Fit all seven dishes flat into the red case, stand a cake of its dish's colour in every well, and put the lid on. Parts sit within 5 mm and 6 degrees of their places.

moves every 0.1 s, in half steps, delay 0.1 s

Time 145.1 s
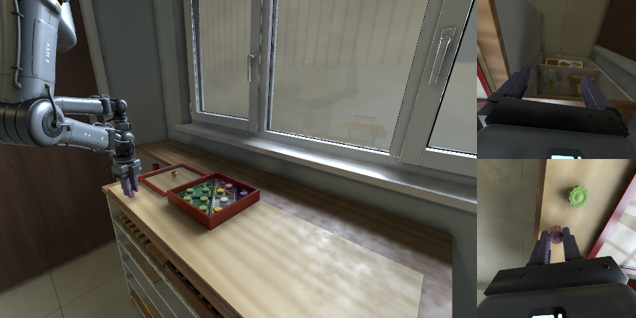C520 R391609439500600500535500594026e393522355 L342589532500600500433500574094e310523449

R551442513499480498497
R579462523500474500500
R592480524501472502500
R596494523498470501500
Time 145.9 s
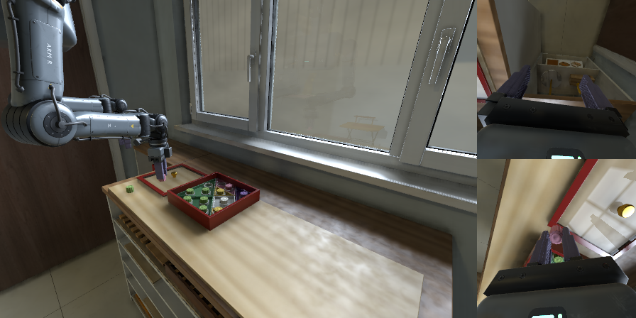C520 R424596447499600500498500600024e394525364 L342589532500600500433500574094e310523449

R599500524499470498500
R599500524500470500500
R597498525500472500500
R597498525500472500500
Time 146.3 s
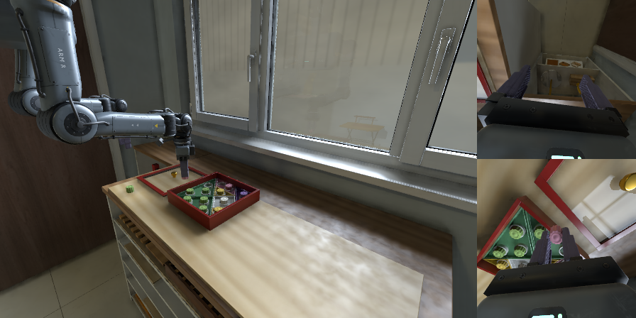C520 R446596453500600500475500597024e398527377 L342589532500600500433500574094e309523449

R599500524500470500500
R599500524500470500500
R589502521499474498500
R575506517499478498500
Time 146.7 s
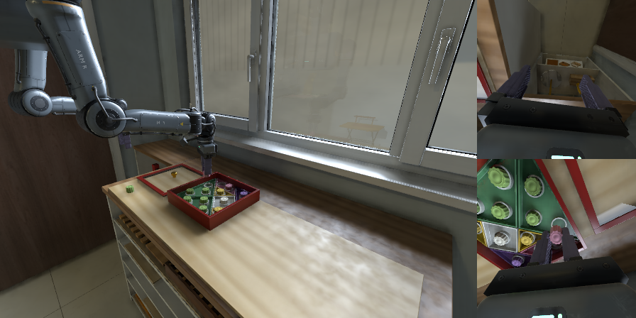C520 R467596459499600500453500588024e411526391 L342589532500600500433500574094e309523449

R552512512502484499500
R530516507502490499500
R511512503
hold
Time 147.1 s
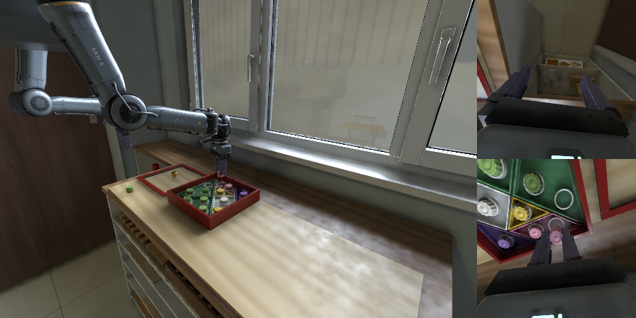C520 R480598462500600500442500581024e421523397 L342589532500600500433500574094e309523449

hold
R500510500500504500500
R500520500500508500500
R501530502500510500500
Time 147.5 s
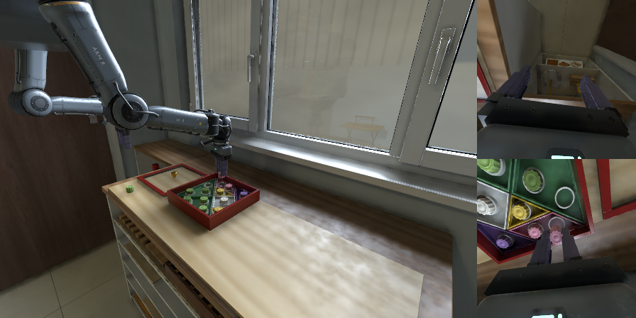C520 R480600462500600500443500582024e422522397 L342589532500600500433500574094e310523449

R501536502500508500500e516494505
R500530500500504500500e516494503
R501522497
R500518500
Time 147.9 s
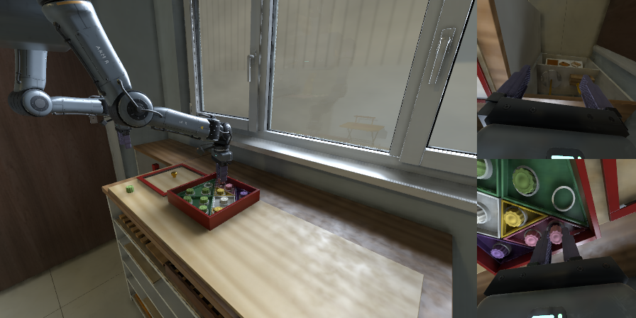C520 R480607462500600500447500585024e425521398 L342589532500600500433500574094e310523449

R500514500500500500513
R500508500
hold
hold
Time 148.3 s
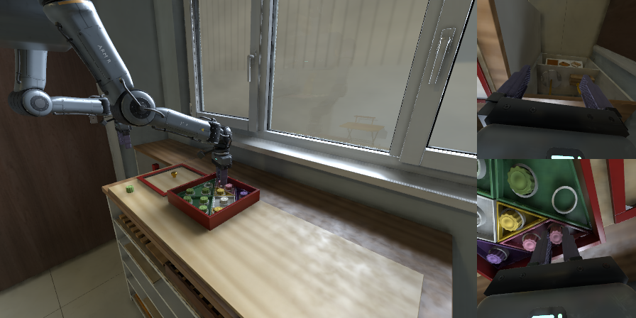C520 R480610462500600500448500585024e426521399 L342589532500600500433500574094e309523449

hold
hold
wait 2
R500482500
R496464499500500500503
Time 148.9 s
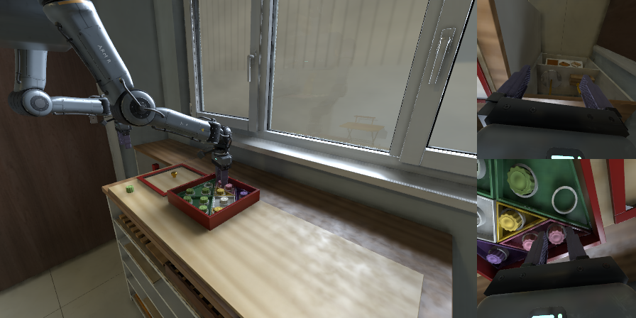C520 R480610462500600500448500585037e426521399 L342589532500600500433500574094e310523449

R474454498500496500500
R446454497500490500500
R420472495500484500500
R403490492500482500500
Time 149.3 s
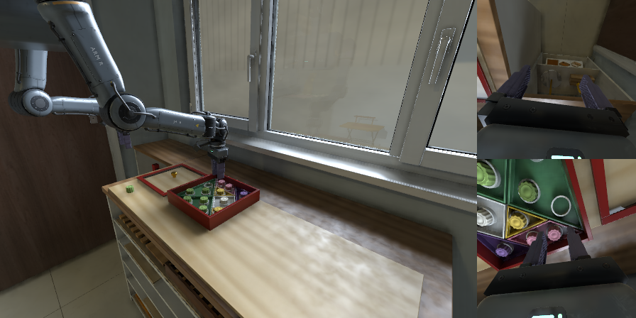C520 R474600462500600500445500583040e419524394 L342589532500600500433500574094e310523449

R394498493500480500500
R394500493499480503500
R397500494499482503500
R399500493500482500500
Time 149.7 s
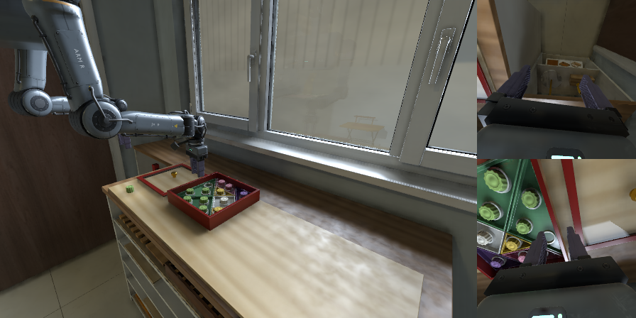C520 R452599460500600500433500574040e407526384 L342589532500600500433500574094e310523449

R398502489500480500500
R396502492500480500500
R397500494500480500500
R399500493501480502500
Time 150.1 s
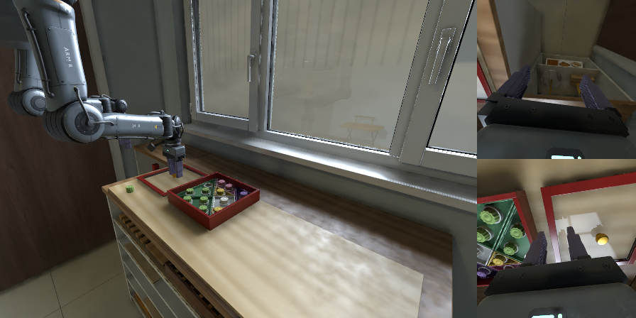C520 R429599458500600500423500563040e401526374 L342589532500600500433500574094e310523449

R398502491501480502500
R398502491500482500500
R399500493500482500500
R399502495500480500500
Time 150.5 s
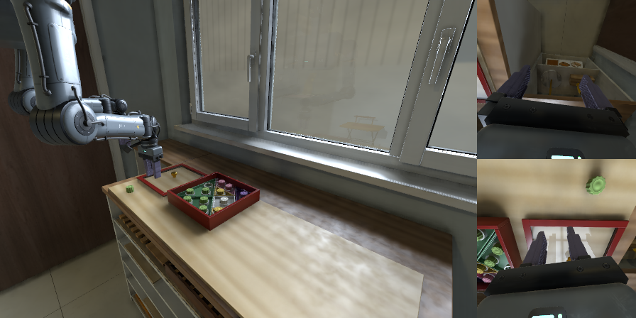C520 R406599456500600500414500551040e403525367 L342589532500600500433500574094e310523449

R405510493501482502500
R418520493501484502500
R448526496498488501500
R477528499498492501500
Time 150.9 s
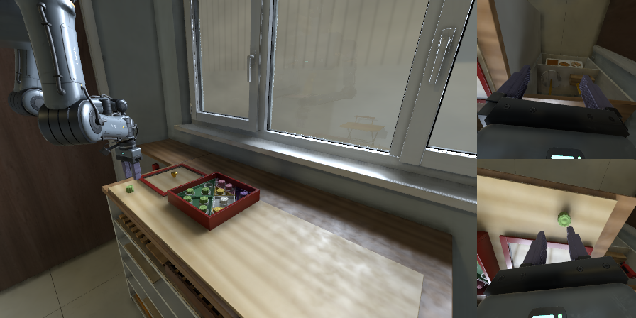C520 R385601454500600500408500538040e406525368 L342589532500600500433500574094e309523449

R492518501
hold
hold
hold
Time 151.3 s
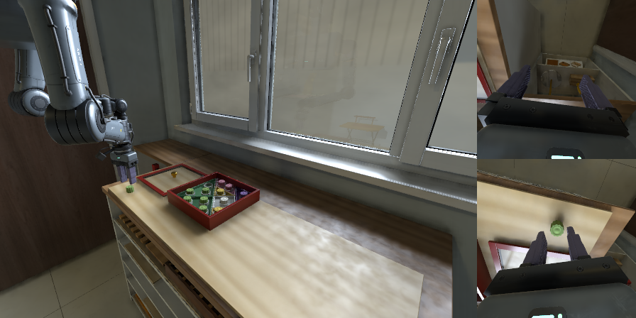C520 R382605454500600499406500535040e406526370 L342589532500600500433500574094e309523449

R501512502502500499500
R499526503
R501526502
R501522502501500502497
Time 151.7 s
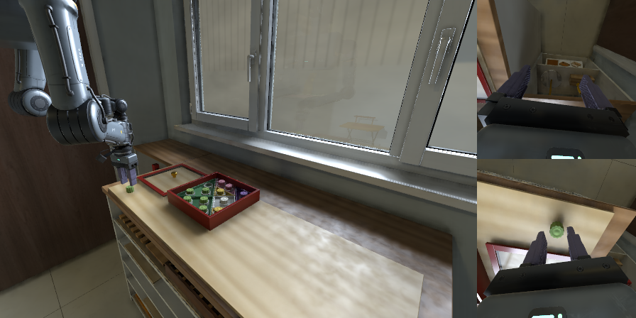C520 R382608454500600500406500535040e407526371 L342589532500600500433500574094e310523449

R499520498
R499516498
hold
R500502500
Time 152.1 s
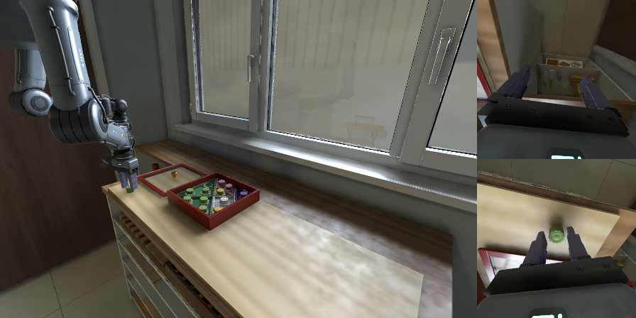C520 R382612454500600500406500535040e407526373 L342589532500600500433500574094e309523449

hold
hold
hold
R500500500500500500497
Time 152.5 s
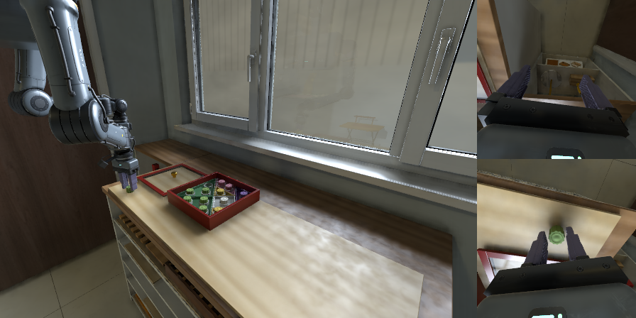C520 R382613454500600500406500535037e407526373 L342589532500600500433500574094e310523449

hold
R500500500500500500497
hold
R500500500500500500497
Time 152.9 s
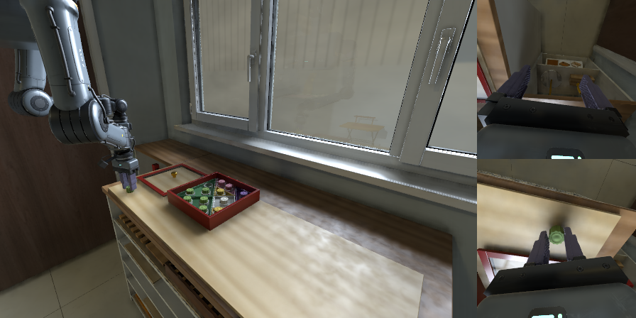C520 R382613454500600500406500535031e407526373 L342589532500600500433500574094e310523449

hold
R500494500500500500497
R500478500
R504456501500498500500
